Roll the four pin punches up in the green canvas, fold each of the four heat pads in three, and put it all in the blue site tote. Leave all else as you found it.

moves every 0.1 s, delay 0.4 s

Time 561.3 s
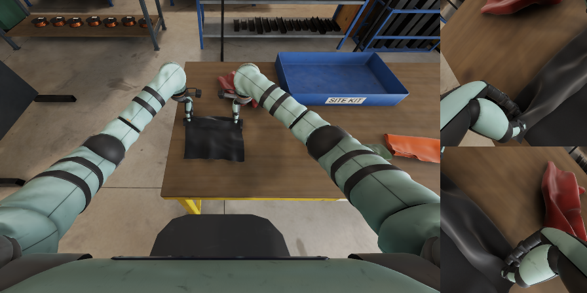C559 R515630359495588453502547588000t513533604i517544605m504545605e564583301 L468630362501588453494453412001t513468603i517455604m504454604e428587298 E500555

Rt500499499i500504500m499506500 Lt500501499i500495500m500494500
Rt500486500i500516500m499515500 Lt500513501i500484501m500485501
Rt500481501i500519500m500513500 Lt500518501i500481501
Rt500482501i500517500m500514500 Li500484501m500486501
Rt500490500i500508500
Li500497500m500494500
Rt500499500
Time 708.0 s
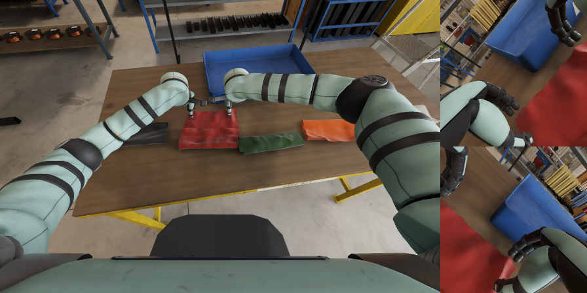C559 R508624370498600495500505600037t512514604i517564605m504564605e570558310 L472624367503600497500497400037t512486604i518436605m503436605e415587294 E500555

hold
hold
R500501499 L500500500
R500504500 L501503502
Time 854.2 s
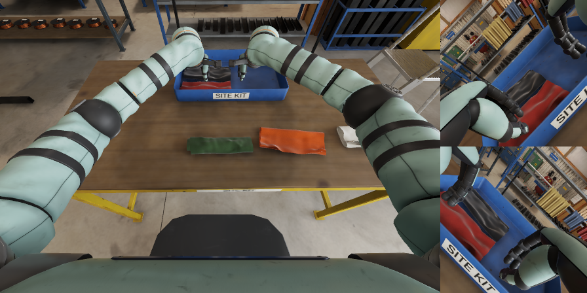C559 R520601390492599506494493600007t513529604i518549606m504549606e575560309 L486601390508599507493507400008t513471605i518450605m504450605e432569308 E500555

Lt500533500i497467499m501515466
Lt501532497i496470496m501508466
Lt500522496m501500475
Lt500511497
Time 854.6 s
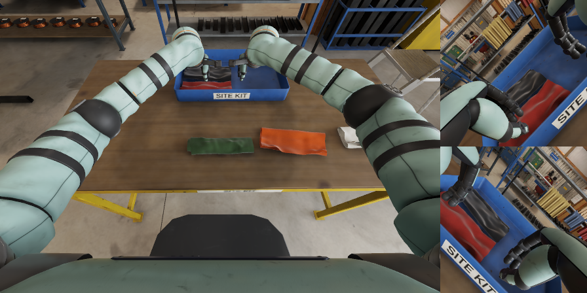C559 R520601390492600506494493600007t513529604i518549606m504549606e575560308 L486601390508599507493507400010t513472605i518448606m504451605e432569308 E500555

hold
Lm500500498
hold
Rt500499500i500502500m500500499
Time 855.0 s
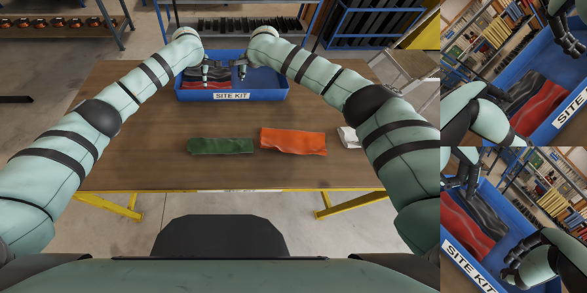C559 R520601390492600506494493600007t513529604i518549606m504549606e575560308 L486602390508599507493507400054t513506605i514414605m505464568e432569308 E500555

Rt500491502i500511502m500496496
Rt499478502i498525502m501487481
Rt500468500i497533499m501487467
Rt500469498i496530497m502491465
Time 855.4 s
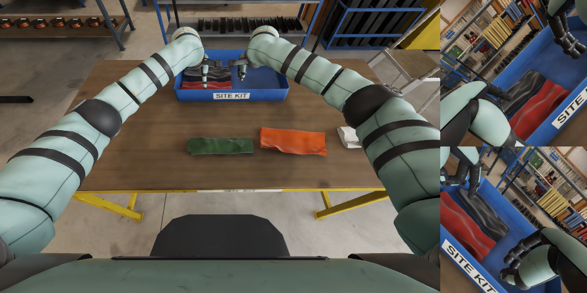C559 R520601390492600506494493600007t513529604i518549606m504549606e575560308 L486601390508599507493507400060t513510603i513411603m505464563e432569308 E500555

Rt501477497i497518496m501500475
Ri498508498
hold
hold
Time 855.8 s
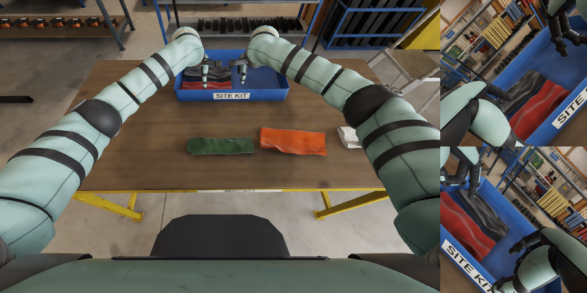C559 R520601390492600506494493600037t512506606i516576607m505535581e575560308 L486602390508599507493507400060t513510603i513411603m505464562e432569308 E500555

hold
hold
hold
R499500490500500501500 L499499489500500499500
R498501480499501502500 L498501480499499498500
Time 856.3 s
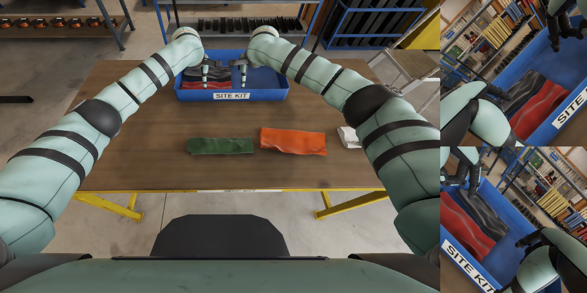C559 R520601390492600506494493600061t513489603i513589604m505537563e575560308 L486602390508599507493507400060t513510603i513411603m505464562e432569308 E500555

R496503470499501502500 L498503471499498498500
R495504465499501503500 L498504464499498497500
R496507463498501504500 L498506463498499496500
R496508463498501504500 L498508464497499496500
R496509464498501503500 L499509464498499497500
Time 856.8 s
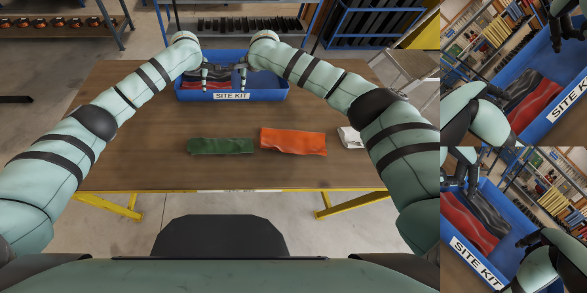C559 R519602384490599506495494600061t513489603i513589604m505537563e578562307 L486602384510599506495507400060t513510603i513411603m505464562e429571306 E500555

R496510465498501503500 L500510465498499497500
R497511465498501503500 L501512465498499496500
R497513466498501503500 L501513465498499496500
R497515466498501504500e510511490 L501514466498500497500e489513485
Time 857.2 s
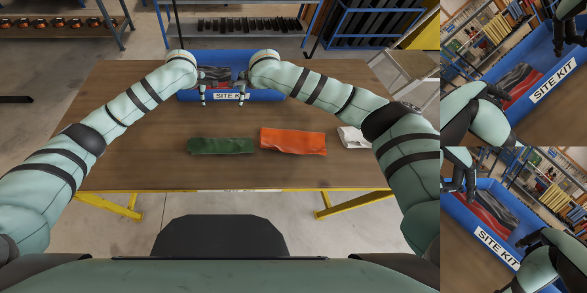C559 R517606368485599505497495600061t513489603i513589604m505537563e587566303 L485606369515599505497505400060t513511603i513411603m505464562e420580301 E500555

R498516466498501504500 L501515467498500497500
R498517467498501503500 L501517467498500497500
R498518468498500503500 L502519469499500497500
R498517472499500503500 L502518473499500497500
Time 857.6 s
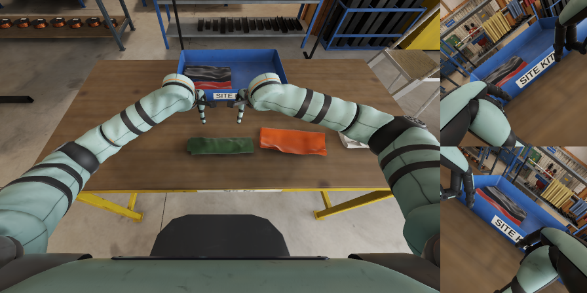C559 R515612353480598503499497600061t513489603i513589604m505537563e592572298 L486612354520598503499504400060t513511603i513411603m505464562e414588294 E500555

R499515477499501503500 L501515477499500497500
R499512483 L501511482499500498500
R499508488499500501500 L500508487499500499500
R500503493 L500504493
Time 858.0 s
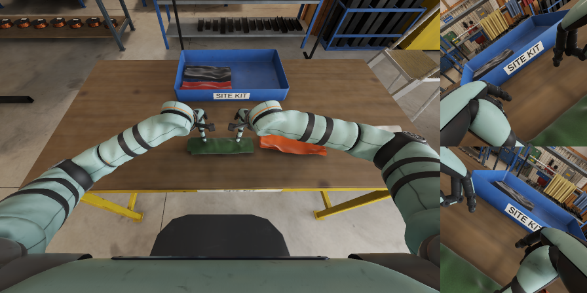C559 R514620340475597501500499600061t513489603i513589604m505537563e596578292 L486620340524597502499502400060t513511603i513411603m505464562e409595286 E500555

hold
R500499499
hold
hold
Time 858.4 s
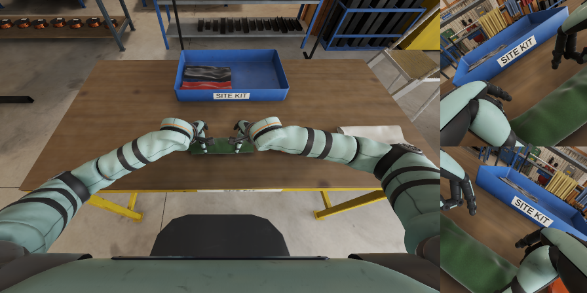C559 R514625333472596500501500600061t513489603i513589604m505537563e598583288 L486625333527596501499501400060t513511603i513411603m505464562e408599280 E500555

hold
hold
L500499500
hold
L500499500
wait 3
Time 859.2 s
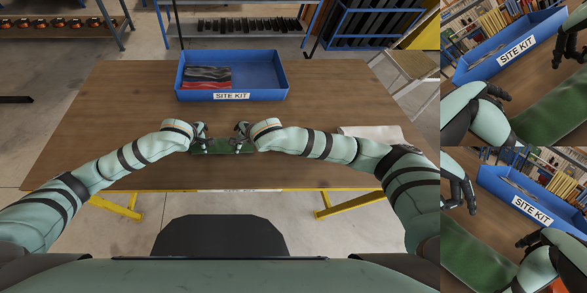C559 R514625333473596500500500600061t513489603i513589604m505537563e598584288 L487625333527596501499501400060t513511603i513411603m505464562e408599279 E500555

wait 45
R500501500 L500501499
R500504500 L500503499
R499506500 L500505500
R499507500 L500507500501499499500
R500507501 L500508500
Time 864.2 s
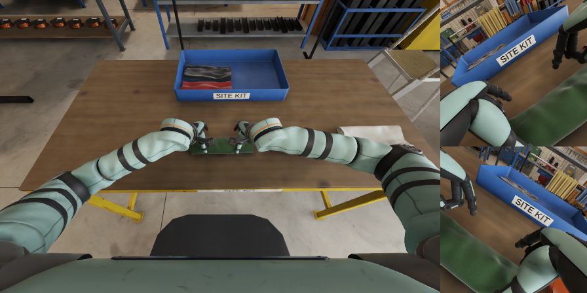C559 R514625333473596500500500600061t513489603i513589604m505537563e598584288 L487625334527596501499501400060t513511603i513411603m505464562e408599279 E500555

R500508501501501500500 L499507500
R500508500 L500507499
R500508500 L500508499
R499507501 L500507500
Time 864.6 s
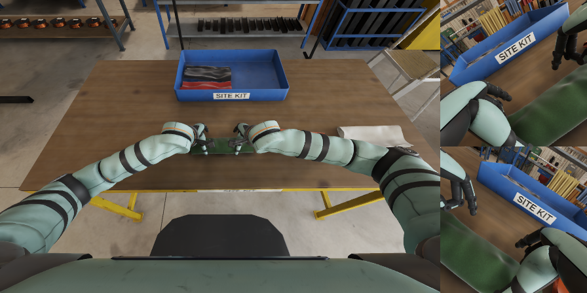C559 R514629333473596500500500600061t513489603i513589604m505537563e597585287 L487629334528596501500501400060t513511603i513411603m505464562e408600278 E500555

R499505501 L500505500
R500503500 L500503499501500500500e499499501
R500502499e500498501 L500502499
hold
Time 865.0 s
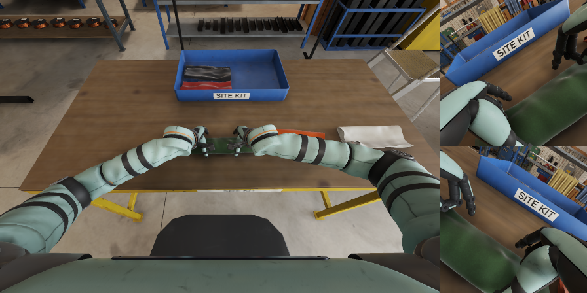C559 R514633334473596501501500600061t513489603i513589604m505537563e596587286 L487633334528596501500501400060t513511603i513411603m505464562e408601277 E500555

hold
hold
hold
hold
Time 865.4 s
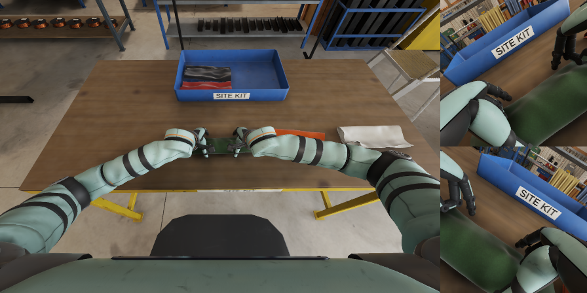C559 R513635335473596501501500600061t513489603i513589604m505537563e596588286 L487635334528596502500502400060t513511603i513411603m505464562e407601277 E500555

R500499499 L500499499
R500500499 L500500499
hold
R500500499 L500500499
hold
R500500499 L500500499
R500500499m500499499 Lm500499501
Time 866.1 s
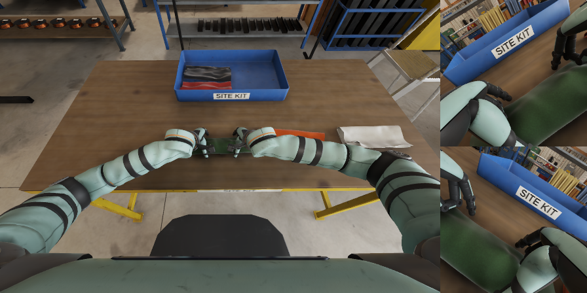C559 R513635335473596501501499600061t513489603i513589604m505537563e596588286 L487635334528596502500502400060t513511603i513411603m505464562e408601277 E500555

R500500499 L500500499
hold
Lm500500502
Rt499500500m499500501
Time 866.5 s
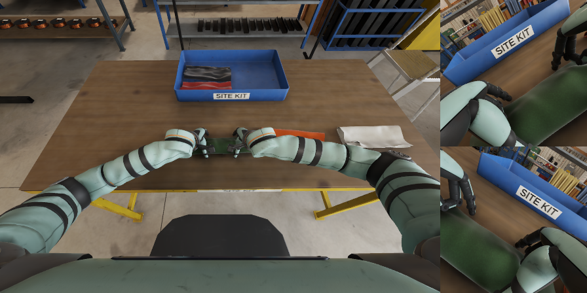C559 R514636335473596501501500600061t513489603i513589604m505537563e596588286 L487635335528596502500502400060t513511603i513411603m505464562e408601277 E500555

hold
hold
Rt500502501i500499501 Lt500494501i499505501m500500501
R500500499t500507501i500493501 Lt500491499i499511497
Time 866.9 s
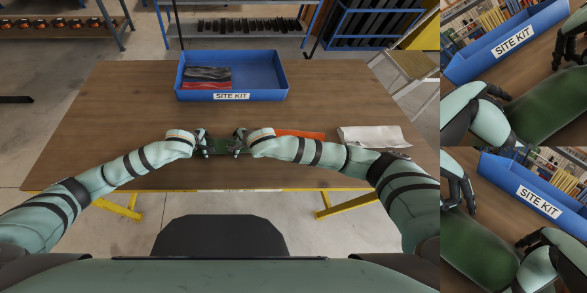C559 R514636335473596501501500600061t513489603i513589604m505536562e596588286 L487635335528596502500502400060t513511603i513411603m505463562e408602277 E500555

R500500498t500510499i499489497m501500500 L500499498t500491499m500500501
R500500497t500513494i500492498 L500500497t500492496i500508495m500500501
R500500496i500492495 L500500496t499494494i500504495m500500499
R499500496i500495494 L500500496m500500499
R499500496t497501495i500496497 L500500496t500496499i500503499
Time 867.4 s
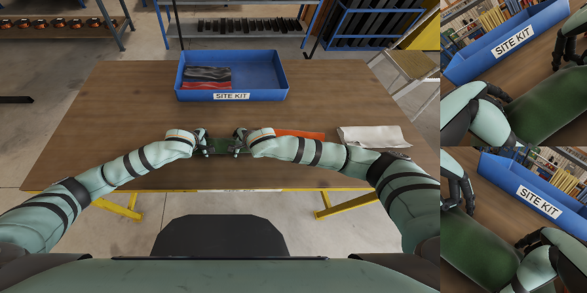C559 R514636335473596501501500600057t513491603i513585605m504536562e596588286 L487635335528596502500502400051t513505604i512419603m505463562e408602277 E500555

R499500496t495500500i500493501m500500499 L500500496t500499499i500500499m500500501
R499501496t497488500i500500499m500500501 L500501496t500498498
R499504496t498493496 L501501497
R499502496t498497493 L501500497t500500499m500500502
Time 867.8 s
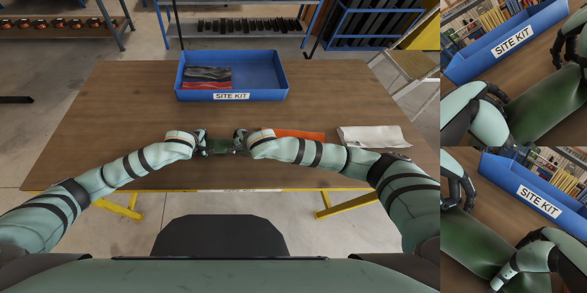C559 R513636334473596501501500600034t519509603i513575599m505536562e596588286 L486635333528596502500502400040t512498598i513425598m505463561e407602276 E500555

R499502496501500500500 L501500497
Rt498501494 L501501497
R499499497t499498500 L500499497m500501500
Rt500500498 L500499497m500500499
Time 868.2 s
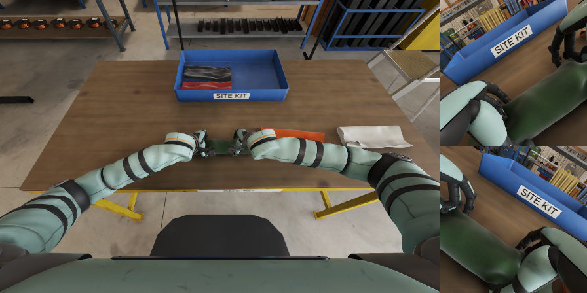C559 R514635333473596500501500600038t515504604i513573598m505536562e596588286 L487636332528596502500502400038t512495596i513425597m505463562e407602276 E500555

Rt500500499i499500500
R500499499 Li500501501
hold
R500499499i500499500 Li500502501
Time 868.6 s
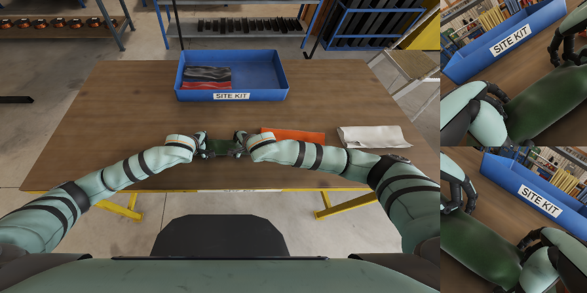C559 R513636331473596501501499600040t513503598i513575597m505536563e596589284 L487636331528596502500502400039t513496597i513425597m505464563e407603274 E500555

hold
L500499499
hold
Li500502500
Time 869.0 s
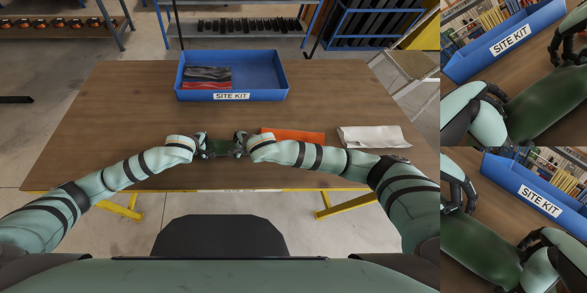C559 R513636331473596501501499600039t513504597i512575597m505536563e596589284 L487636331528596502500502400039t513496597i513424598m505463562e407603274 E500555

hold
Rt500501499i500498499 Lt500499499i500502499
R500499498t500505494i500494494 L500500499t500495494i500505494
R499501498 L500501498
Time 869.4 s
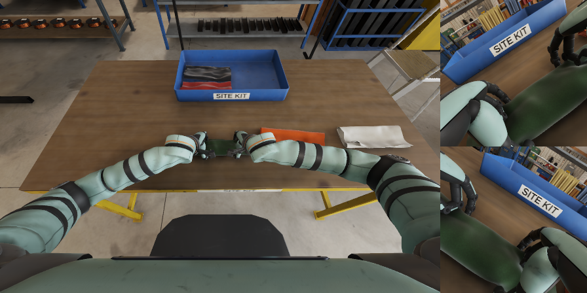C559 R513636331473596501501499600039t513504597i512575597m505536563e596589284 L487636331528596502500502400039t513496597i513425598m505463562e407603274 E500555

R499501498 L501501498i500504496
R500501498i501499500 L501501498t499497498i500503500
R500502498t500507499i501493500m500500498 L500501498t500492499i501509500m500500499
Rt500512498i502488498m500500497 L500501498t500487498i502515498m500500497
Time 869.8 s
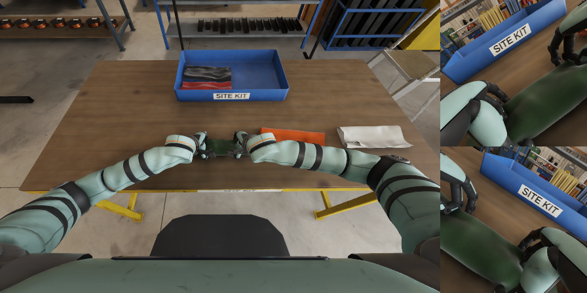C559 R513637331473596501501499600035t513506594i512572594m505536563e596590284 L487637331528596502500502400036t513494594i512427595m505463562e407603274 E500555

R500500499t500515497i502485496 Lt501485497i503518497
Rm500500497 L500501499m500500497
Ri501492498m500500497 L500499499t501490498i502512496m500500498
Rt500504500i500496500 Lt501492498i501508497m500500498
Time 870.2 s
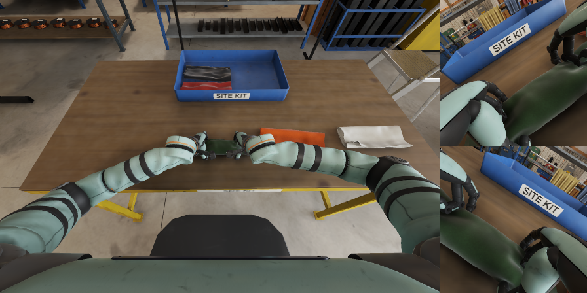C559 R513637331473596501501499600031t513509591i513570592m505537562e596590284 L487637331528596502500502400034t513491592i512426593m505463561e408603274 E500555

Rt500501501i500499501m500500498 Lt500495499i500504498m500500498
Ri500499501m500500498 Lt500496499i500502499m500500498
Lt500497500i500501500m500500498
Lt500497500m500501500
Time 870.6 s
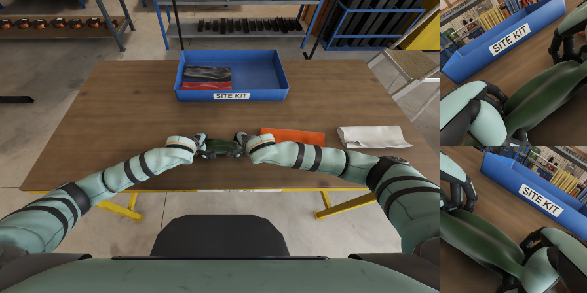C559 R513637331473596501501499600016t514519589i514560590m506537557e596590284 L487637331528596502500502400021t514484590i514438591m505463557e408603274 E500555

Rm500500502 Lt500498500i500501501m500501501
Rm500500503 Li500501500m500501503
Ri500499501m500500503 Lm500501503
Ri500500501m500500503 Li500501500m500501504
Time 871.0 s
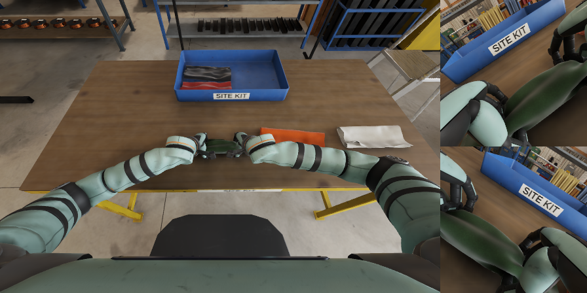C559 R513637331473596501501499600017t514519590i514560591m506537555e596590284 L487637331528596502500502400021t513484591i514437591m505462554e407603274 E500555

Rm500500503
Lt500498499m500500503
Rm500500502 Li500501500m500500503
Ri500498500m500500502 Lt500497499m500500503
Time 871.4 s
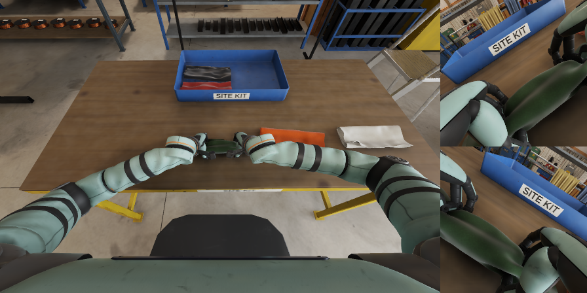C559 R513637331473596501501499600017t514519590i514561591m506537557e596590284 L487637331528596502500502400022t513485591i514436591m505463556e408603274 E500555

R500500499501500500500t501506498i501494498m500500501 L500500499501500500500t501492498i501506498m500500502
R500499499502500500500t501512497i501489496m500500499 L500500499502500500500t501487496i502512496m500499500
R500499499503500500500t502516495i502485494m500500497 L500499500503500500500t502482495i503516494m500500498
R499500499503500500500 L500499499503500500500
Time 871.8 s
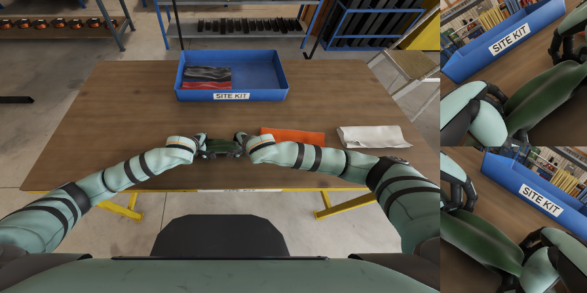C559 R513637331473596501501499600017t514519590i514561591m506536559e596590284 L487637331528596502500502400022t513485591i514436591m506464558e408603274 E500555

R499500499504500500500m500500497 L500500499504500500500i502513495m500500498
R500500499504500501500t501514495 L500500499504500500500t501484495m500500498
R500501499504500501500t501512496m500500498 L500500499504500500500t502484495i501511496m500500498
R500501499504500500500t501509497i502490496m500500498 L500501499504500500500t502484494i501510497
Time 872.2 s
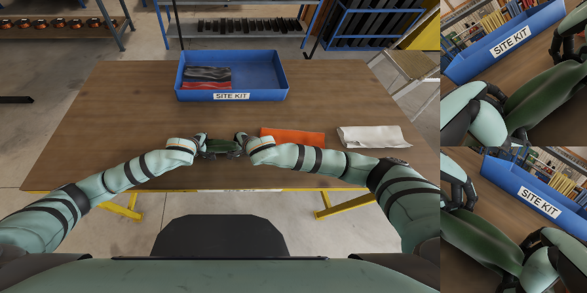C559 R513637331473596505501496600014t514522590i514559591m506536558e596591284 L487637331528596506500506400018t514482590i515440590m506462557e407604274 E500555

R500502499504500500500t500505500i501494499m500501499 L500500499504500500500t502484494i501508499m500501499
R500503499503500500500t499500502i500497500m500500501 L500500500504499500500t502484493
R500503499503500500500t499499502i500498500m500500502 L500500500504499500500t502483492i501508498
R500502499504500501500t499501501i500496499m500499503 L500500500504500500500t502482492i501510497m500501500
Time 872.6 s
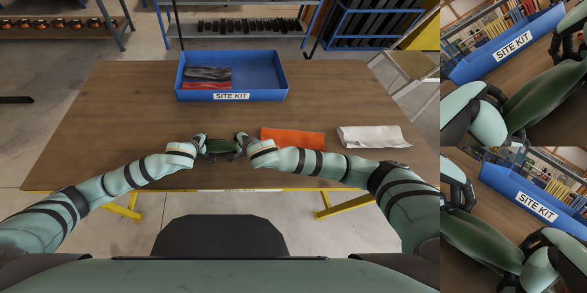C559 R513636332472595510501489599007t515526587i515556590m506537555e597592283 L487636331527595512500512401012t513479591i516447587m506461553e407604273 E500555

R500502499504500501500t500502501i501494499 L500500500504500500500
R500502499504500500500t500504500i501494498 L500500500504500500500t503482491
R500501499504500500500i501493498 L500500500504500500500i502510496
R500501500504501500500t500505500i501492497 L500500500504500500500t503482491
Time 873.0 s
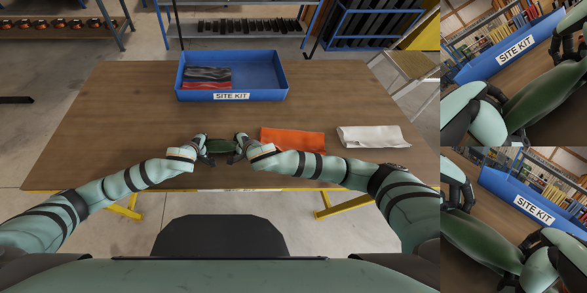C559 R513636332472595515501484599009t515525588i514557591m506537556e597593281 L487636331527595518500518402010t513478591i515447589m506461552e407605271 E500555

R500501500504501500500 L500500500504500500500t503482491i502510496
R499501499503500501500t500506499i502492496m500500499 L500499500504500500500
R499502499503500501500i502491496 Lt503482491
R500501500502500500500i501492497 L501500500502500500500i501511495
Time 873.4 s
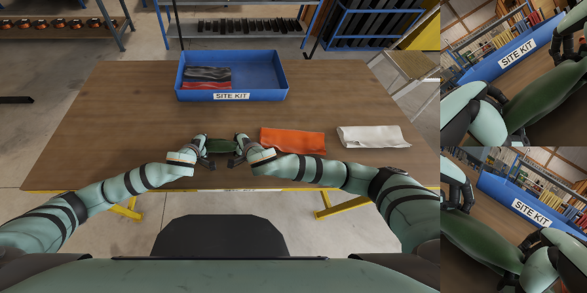C559 R513636332471593521501478598008t515526588i514557591m506536557e597594280 L487636332527593523500524403009t514477591i515448589m506461551e407606270 E500555

Rt500502500i501495498
Rt499501501i500496499m500500501 Lt503482490
Lt503481490
Rm500500502
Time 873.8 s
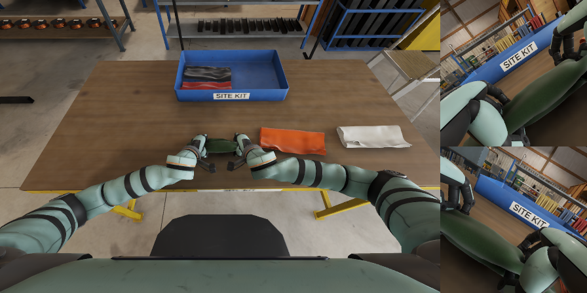C559 R513635332471592525501474596007t515527588i515556591m506537556e597596278 L487636332526592528499529404009t514476592i516449590m506461551e406607268 E500555

Rt500503500i501495498
Ri501494498m500500501 L500500500
Rt500504500
Ri501493497
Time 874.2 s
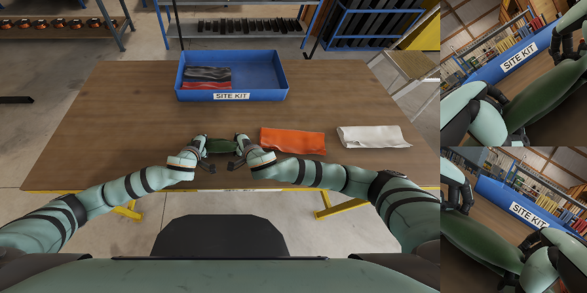C559 R513635332471592526501474596008t515526588i514556592m506537557e597596278 L487636332526592528499530405008t514476592i515449590m506461551e406607268 E500555

Rt500505500i501492497m500500499
Rt500505499
Rt500503500i501494497
Rt500501501i501496499
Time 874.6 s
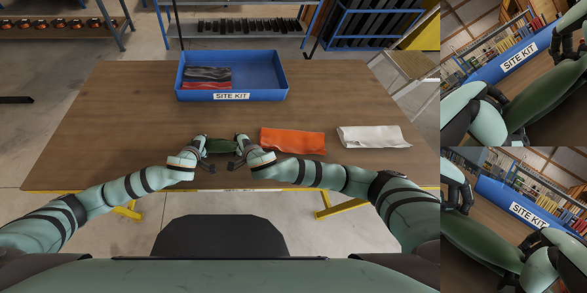C559 R513635332471592526501474596007t515527588i514556592m506537558e597596278 L487636332526592528499530405008t514476592i515449590m506461551e406607268 E500555

Ri501496499m500500501 Lt503482490i502510495
Rt500502500
Rt500503500i501495498 L500498500499499500500
R499500500499500500500t500504500 L500497500498499499500i502511495
